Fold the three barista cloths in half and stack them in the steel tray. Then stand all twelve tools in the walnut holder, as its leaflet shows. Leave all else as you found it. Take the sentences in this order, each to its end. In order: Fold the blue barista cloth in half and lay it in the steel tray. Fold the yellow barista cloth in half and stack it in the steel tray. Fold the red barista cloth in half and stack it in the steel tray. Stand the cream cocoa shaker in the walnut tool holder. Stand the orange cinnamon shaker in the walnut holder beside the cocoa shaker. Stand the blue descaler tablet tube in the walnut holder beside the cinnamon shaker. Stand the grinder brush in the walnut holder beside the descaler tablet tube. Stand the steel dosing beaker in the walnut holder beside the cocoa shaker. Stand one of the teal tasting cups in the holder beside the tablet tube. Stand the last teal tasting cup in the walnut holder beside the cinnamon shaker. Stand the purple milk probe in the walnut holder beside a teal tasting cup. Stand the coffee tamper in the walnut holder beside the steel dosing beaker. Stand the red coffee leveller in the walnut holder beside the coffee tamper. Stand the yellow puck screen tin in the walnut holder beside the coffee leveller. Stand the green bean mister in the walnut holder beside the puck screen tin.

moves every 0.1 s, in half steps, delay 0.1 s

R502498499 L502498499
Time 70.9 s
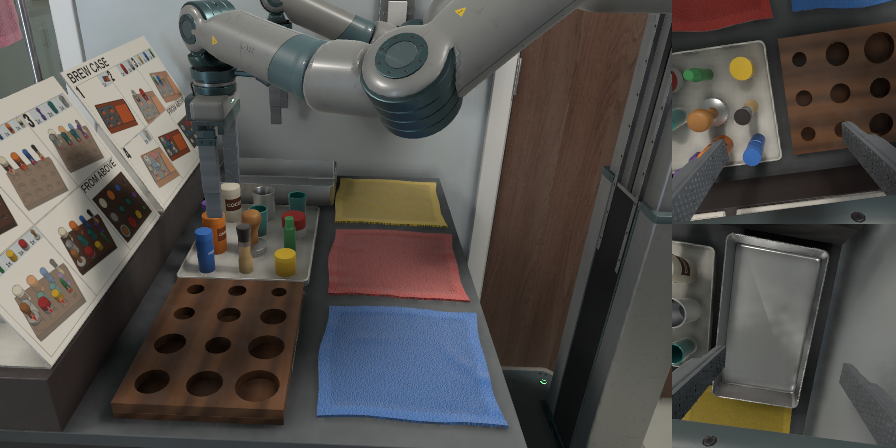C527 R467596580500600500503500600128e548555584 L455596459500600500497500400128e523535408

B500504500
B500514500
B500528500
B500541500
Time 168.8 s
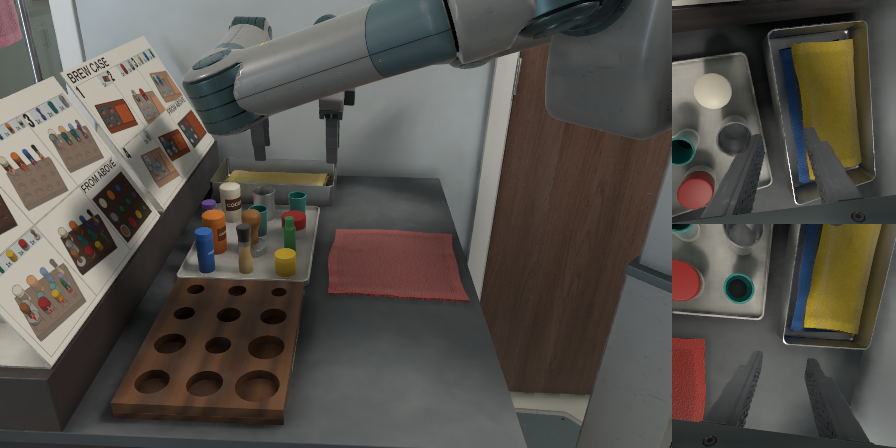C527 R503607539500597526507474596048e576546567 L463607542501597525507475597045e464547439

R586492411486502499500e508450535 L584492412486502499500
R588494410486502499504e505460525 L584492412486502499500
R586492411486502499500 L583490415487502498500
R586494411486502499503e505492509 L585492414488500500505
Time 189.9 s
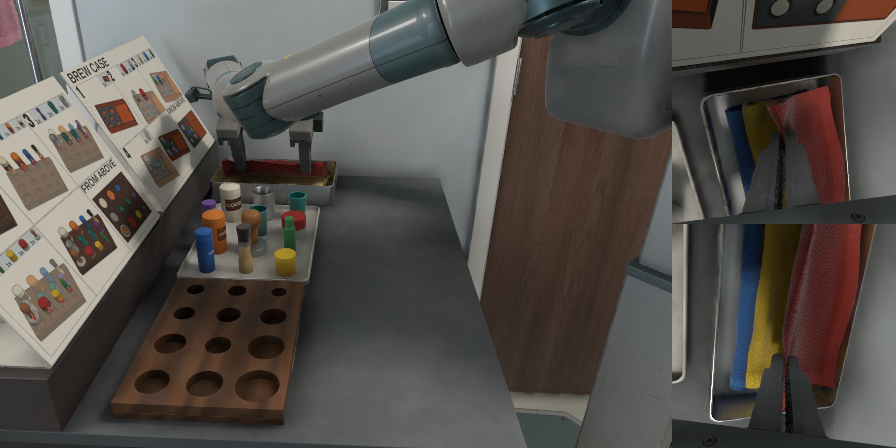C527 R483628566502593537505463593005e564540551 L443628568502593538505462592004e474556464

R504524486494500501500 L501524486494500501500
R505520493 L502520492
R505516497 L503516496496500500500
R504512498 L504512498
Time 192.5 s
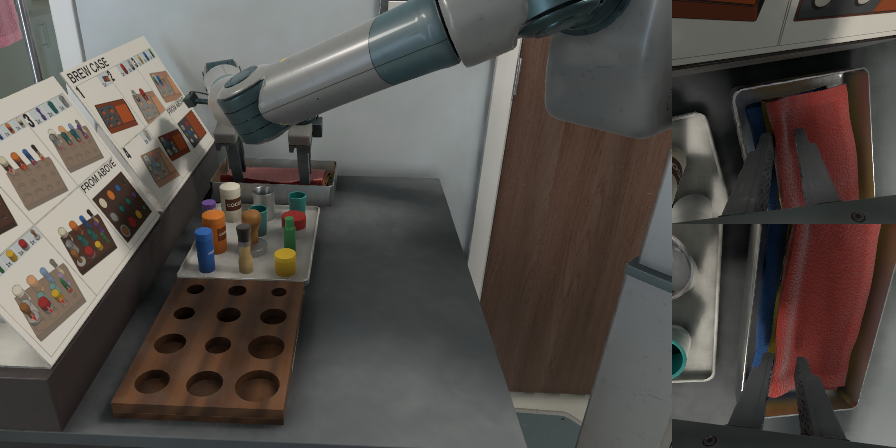C527 R483625559502594534505466594031e563538550 L443625561502594535506465594031e471556458

R502438487 L502438487
R504436491500500500505 L503436489500500500505
R504440491 L502438492500500500500
R505442493500500500503 L502442492500500500503
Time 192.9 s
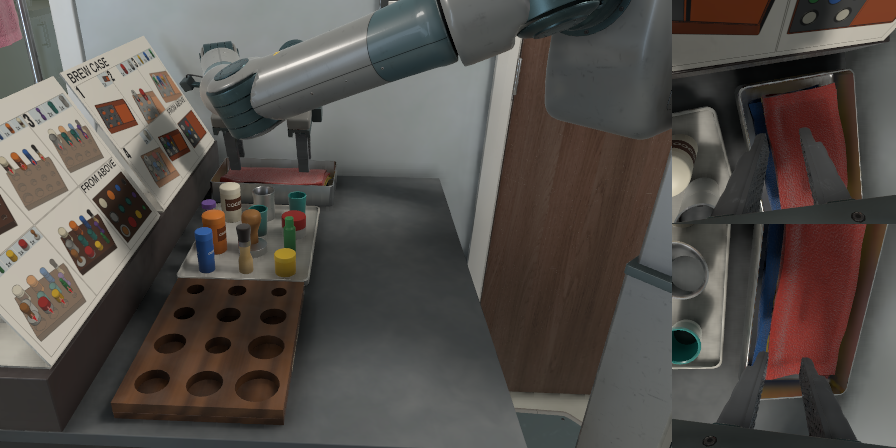C527 R483616557502594534505466594036e563533553 L443616560501594535506465594035e469552455

R503450494 L503448494
R503456494 L503456494
R503466496 L504464495
R505474497 L503474496
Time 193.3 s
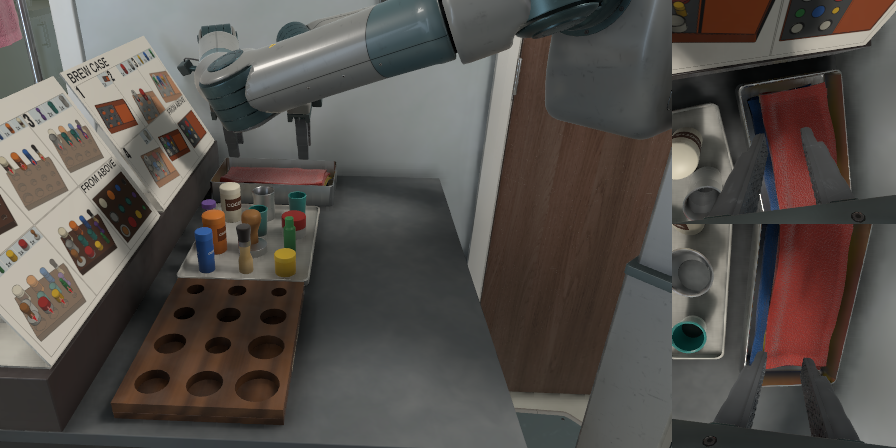C527 R483609556502594534505466594039e563529555 L443609559501594534506466594038e467549454

R504484500 L504484498
hold
hold
hold
R502496504498500501500 L503498494497494499500
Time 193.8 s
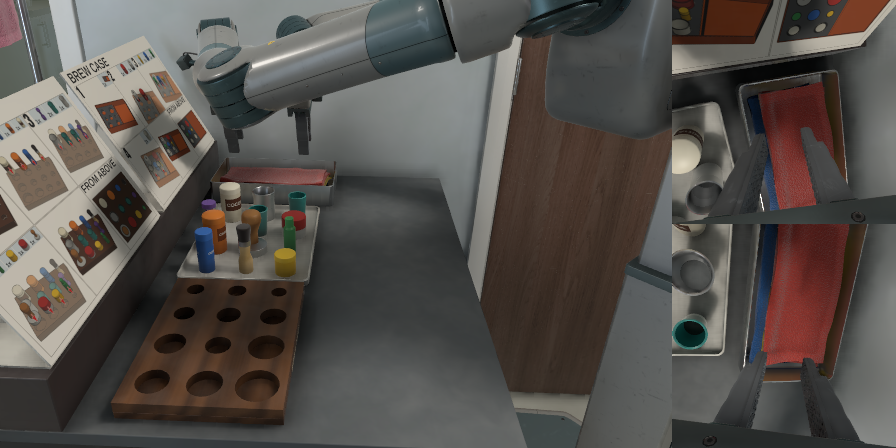C527 R483607556503594534505466594039e563528555 L443607558502594534506466594038e467548453

R503498510496500500500 L501498486495488498505
R503500519491500500500 L501500477491480496500e497492499
R506502524488498502500 L500502468488474495504
R505502529485498502500 L501504461485468494500
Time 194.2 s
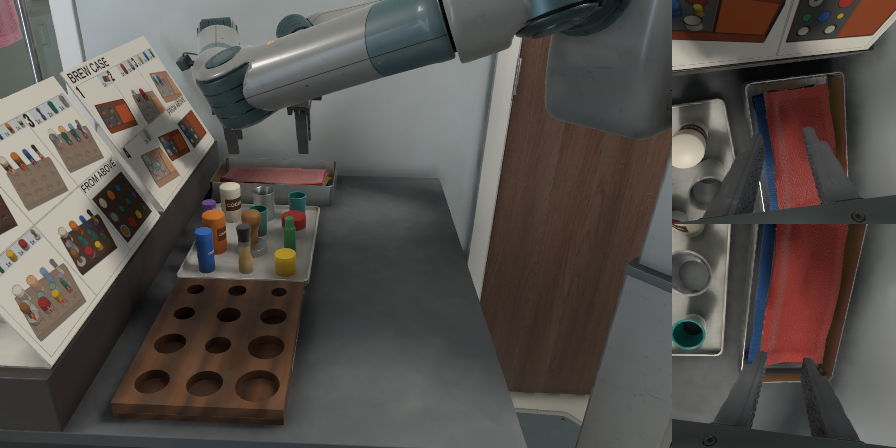C527 R483608559502595530505470595039e564528557 L443608555500595531496469595048e466547452

R507502533485498502500 L502504453484464495504
R506502536483500502500 L502504451484462495500
R506502536483498502500 L501506449484460495505
R504502537483498502500 L501506452483460494500
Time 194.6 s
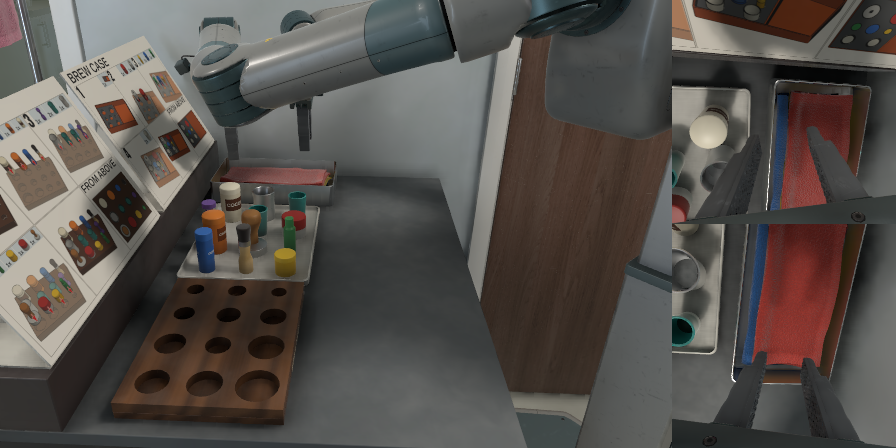C527 R483608564501598522504478597039e567529562 L443609549498597523477477595057e465547450

R506502536482498501500 L501506452483460494504
R506502536482500501500 L502504451483460494500
R506500536483500502500 L501504449483460494504
R505500534485500502500 L502504451483462494500
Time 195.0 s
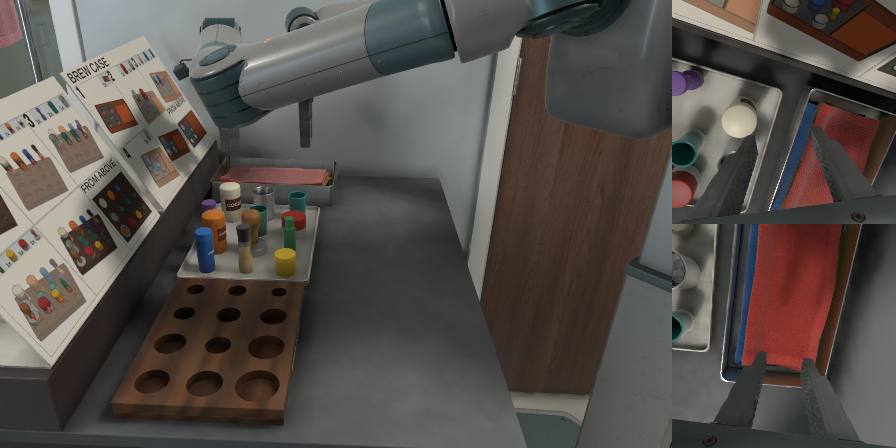C527 R484609571501599511504489599039e568530564 L442610539498599512452489587065e465547449

R506500531485498502500 L503504455484464495500
R506500527487498501500 L504502461486468496500
R506500524489498501500 L504502466486474496503
R505498518492500502500 L504500475491480496500
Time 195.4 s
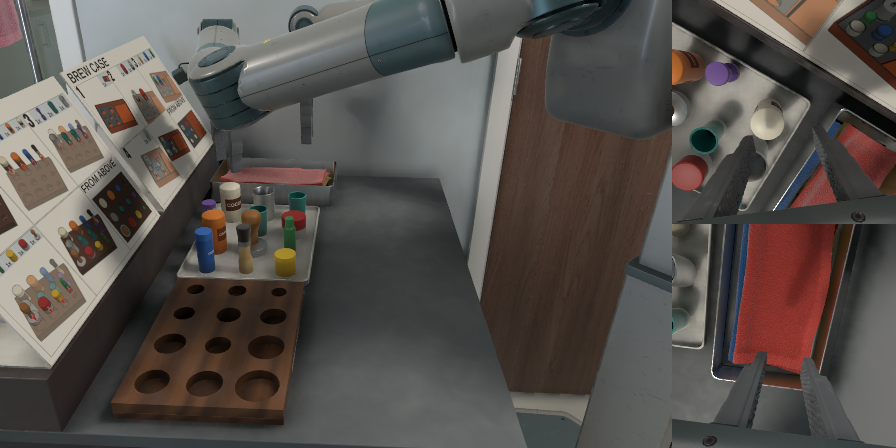C527 R484609575501600503503497600039e568530563 L442611533499600504438496578068e465547448

R505498513 L503500480492486498500
R505498509496500502500
L503498494497496499500
hold
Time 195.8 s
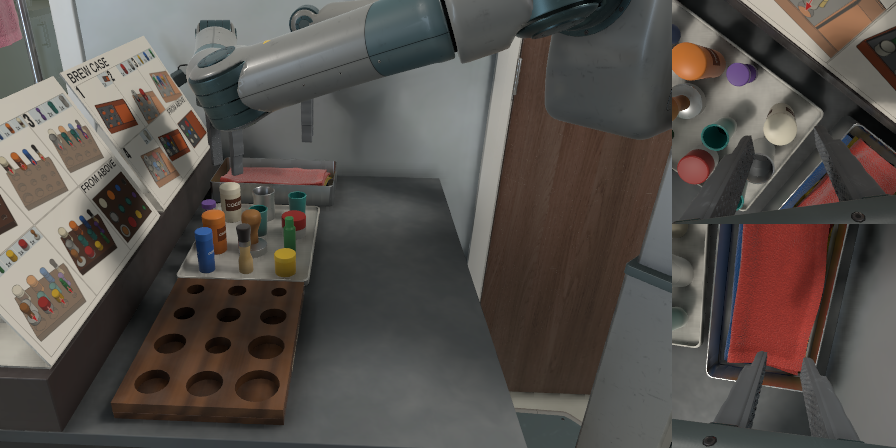C527 R484610578500600500503500600039e568530563 L442612530500600500432500573068e465547448

R505496497
hold
hold
hold
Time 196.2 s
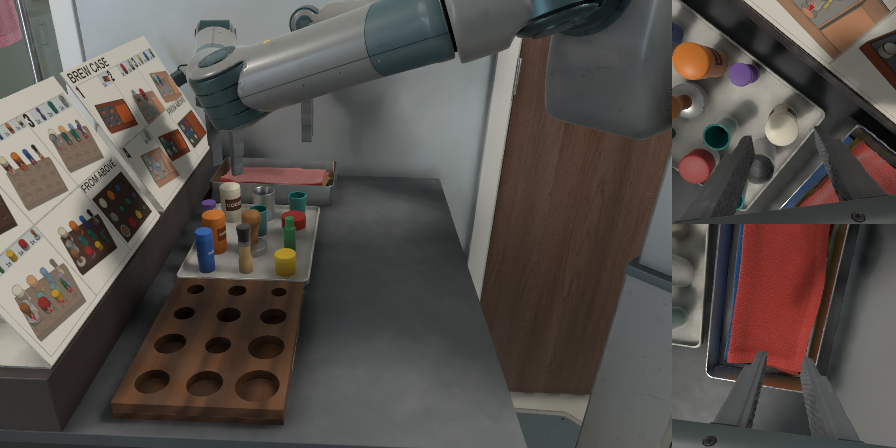C527 R484609578500600500502500600039e568530563 L443612530501600500431501573068e465547448

hold
hold
hold
R508496498
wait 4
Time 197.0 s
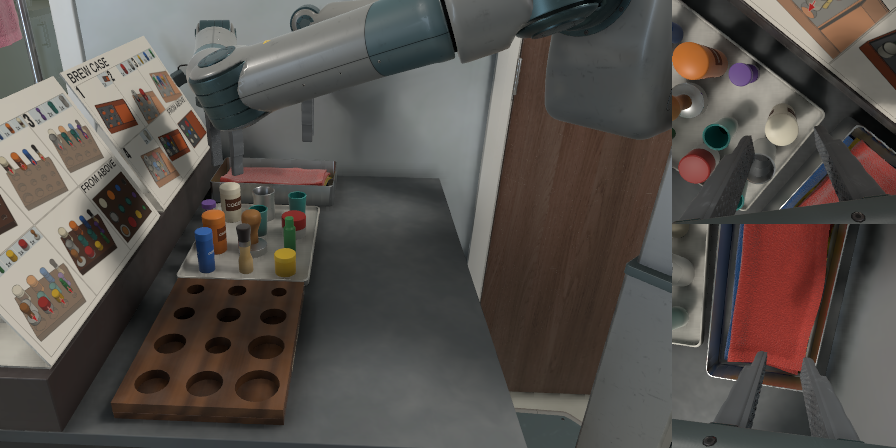C527 R484609578500600500502500600039e568530564 L443612530501600500431501573068e465547448

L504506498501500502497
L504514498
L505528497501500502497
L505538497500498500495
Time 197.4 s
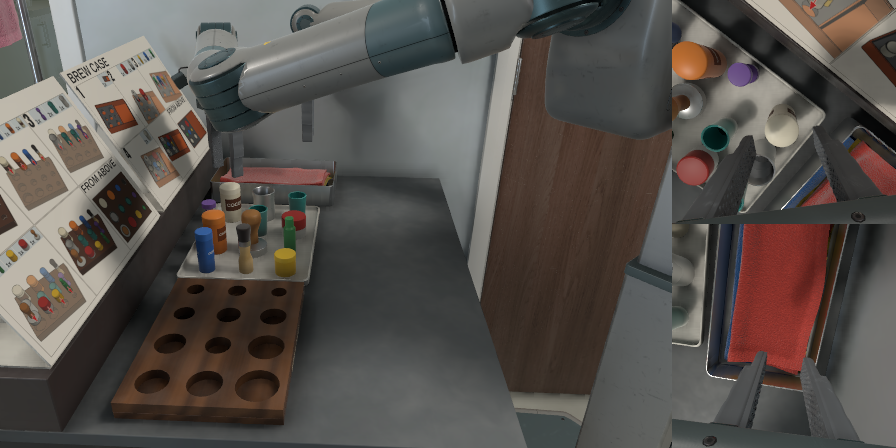C527 R484609577500600500502500600039e568530564 L443614530500600500431500573061e465548447

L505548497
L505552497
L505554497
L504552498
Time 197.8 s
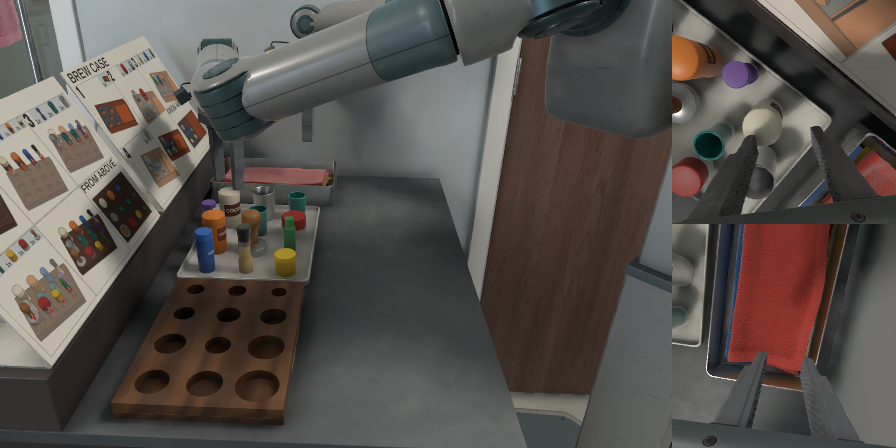C527 R484609577500600500502500600039e568530564 L443620530500600499431501572060e467551448

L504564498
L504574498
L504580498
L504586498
